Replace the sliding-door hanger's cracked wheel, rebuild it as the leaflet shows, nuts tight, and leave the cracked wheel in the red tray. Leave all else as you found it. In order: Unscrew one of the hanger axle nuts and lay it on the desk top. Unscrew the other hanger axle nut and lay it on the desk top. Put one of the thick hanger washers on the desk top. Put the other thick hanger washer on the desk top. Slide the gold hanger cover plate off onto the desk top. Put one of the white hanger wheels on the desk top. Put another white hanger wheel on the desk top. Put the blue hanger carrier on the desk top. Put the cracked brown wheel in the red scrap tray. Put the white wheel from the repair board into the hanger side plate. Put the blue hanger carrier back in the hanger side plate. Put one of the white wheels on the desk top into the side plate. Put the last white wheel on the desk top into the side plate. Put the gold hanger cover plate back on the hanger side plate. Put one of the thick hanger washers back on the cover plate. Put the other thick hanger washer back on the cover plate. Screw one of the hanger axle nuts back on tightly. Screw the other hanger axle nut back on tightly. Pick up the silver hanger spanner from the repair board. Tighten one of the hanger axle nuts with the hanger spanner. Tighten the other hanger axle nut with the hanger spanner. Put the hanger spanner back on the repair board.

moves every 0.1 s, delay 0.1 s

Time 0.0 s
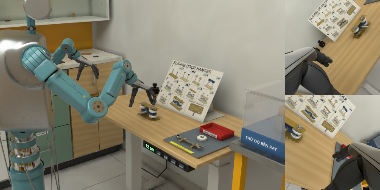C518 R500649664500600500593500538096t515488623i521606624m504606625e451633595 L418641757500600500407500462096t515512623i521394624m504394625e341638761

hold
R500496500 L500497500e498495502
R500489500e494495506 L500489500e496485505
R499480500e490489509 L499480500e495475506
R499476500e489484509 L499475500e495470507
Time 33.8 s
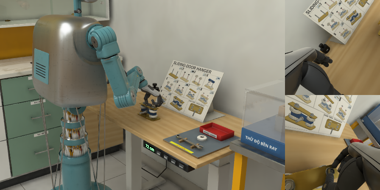C518 R516674719500600500597500476008t518530606i518564608m506544574e480638654 L460656790500600500404500471096t515512623i521394624m504394625e367627785

hold
R500500501500500500500t500505500i501495500
hold
Ri501495500
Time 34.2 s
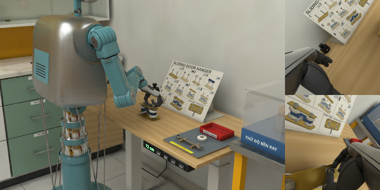C518 R516674719500600499597500475005t518532606i518562608m506544574e479638654 L460656790500600500404500471096t515512623i521394624m504394625e367627785

Rt500497500i500495500
Rt500498499i500499499
Rt500501498i500498498m500500498
R500500500500489500500m500500497
R501500501500467500500i500497499m500500497e519494467
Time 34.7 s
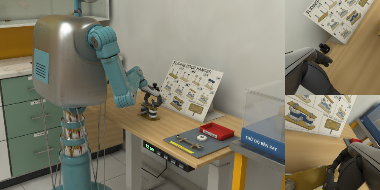C518 R516674720500600500597500477003t517533606i518558607m506544573e479638654 L460656790500600500404500471096t515512623i521394624m504394625e367627785

R502500501500449500500m500500497
R502500501500442501500m500500497
R501500502501441501500m500500497e540470452
R501500502501441501500m500500497
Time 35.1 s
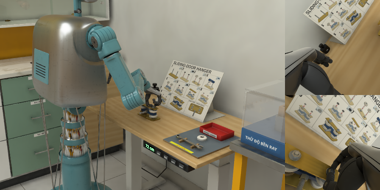C518 R516674720500600499588500548003t518533606i518558608m506544569e490633638 L460656790500600500404500471096t515512623i521394624m504394625e367627785

R501500502501442501500
R500500502501444501500
R500500502501447501500
R501499502501452501500e534465508
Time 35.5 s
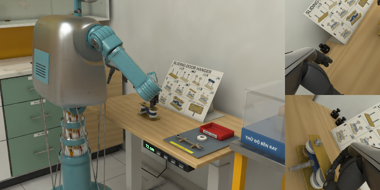C518 R516674721501600499523501597003t518533606i518558608m507544567e507618626 L460656790500600500404500471096t515512623i521394624m504394625e367627785

R502499502501455501500e530469516
R502499502500456501500e525473524
R502499502500455501500
R501499502500453500500
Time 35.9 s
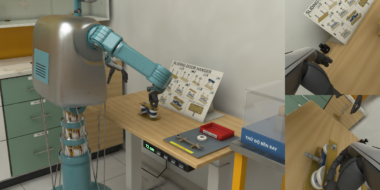C518 R516674721501600499458501591002t518533605i519557607m507544567e520605632 L460655790500600500404500471096t515512623i521394624m504394625e367627785

R499499502500448501500
R498499502500443501500t499501500
R498499503500441501500e502497557
R497499502500441500500
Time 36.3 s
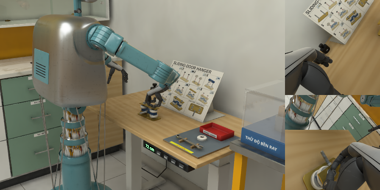C518 R516674721500600500407500536002t519533606i519557607m507544567e522605648 L460656790500600500404500471096t515512623i521394624m504394625e367627785

R497499502499441500500i500499499
R497499501499440500500
R497499500499440500500e490490545
R498499500499444500500
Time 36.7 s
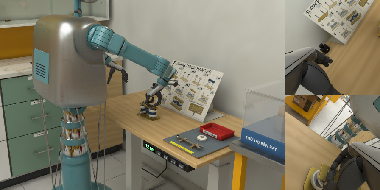C518 R515674721500600501412500452002t519534606i519557607m507544567e520602670 L460656790500600500404500471096t515512623i521394624m504394625e367627786

R499499500499465500500 L500500500
R499499500499487499500
R499499500499497499500t499502499i501497499
Rt499501500
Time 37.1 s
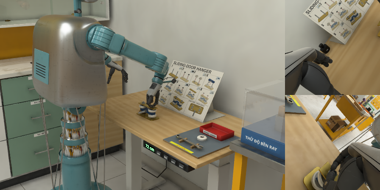C518 R515674721500600500439500421002t518534606i519557607m507544567e517600679 L460656790500600500404500471096t515512623i521394624m504394625e367627786

Rm500500501
Rt499502500i500498499
Rt499501499m500501500
Rt500500499i500500499m500500499
Rt500499500i500501500
Rt500498500i500502500
Rt500497500i500503500
Rt500497500i500503500
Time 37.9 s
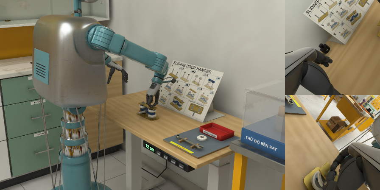C518 R515674721500600500440500420003t519533606i519557608m507544566e517600679 L460656790500600500404500471096t515512623i521394624m504394625e367627786

Rt500496500i500503500
R501500500t500498500i500504500m500500502
R501500500500507500500t499500500i499503500m500500505
R501500501500529500500m500500506
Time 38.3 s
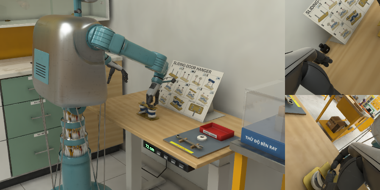C518 R515674721500600500440500420009t518529606i519561608m507544567e517600680 L460656790500600500404500471096t515512623i521394624m504394625e367627785

R501501501500549500500i499501500m500500505
R501501501500557500500m500500503e510506462
R501500501501558500500
R501499501501559500500m500500501
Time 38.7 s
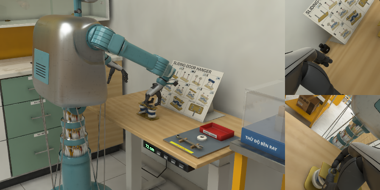C518 R515674721500600499405500468009t518530606i518563608m507544573e520602670 L460656790500600500404500471096t515512623i521394624m504394625e367627786

R502500500500559500500
R503500500500559500500e502501444
R502500500501557500500
R502500499502553500500
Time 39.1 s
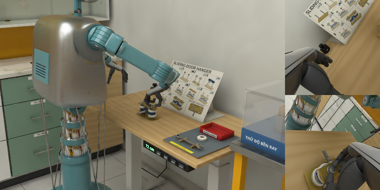C518 R516674721501600498414501551009t518530606i518565608m507544574e522604648 L460656790500600500404500471096t515512623i521394624m504394625e367627785

R502500498501549500500e492501462
R500500499501546500500i500498500e483513468
R499500499501545500500i500498499e477522473
R500500499501546500500
